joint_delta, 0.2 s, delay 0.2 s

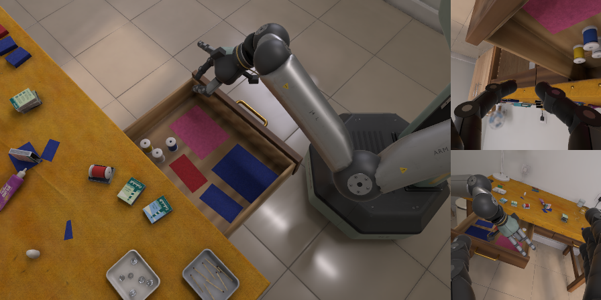R joints 7 54 36 138 -65 15 156, 469 -222 423, 60 77 -18, 77 -51 37, 126, tips 0 -75 145, 23 74 147, 0 74 147, -23 74 147. L joints 51 14 -49 93 -60 -72 17, 687 -3 153, 73 -9 -68, 10 99 -2, 20, tips 0 20 145, 23 -102 129, 0 -18 147, -23 -103 129. Torso joints 535. Camera 600 525 841, 2 -43 -90, -100 -1 -2

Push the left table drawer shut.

R501500498500501499501500 L488417392477577422532499t500499500i500501500m500500500r500500499
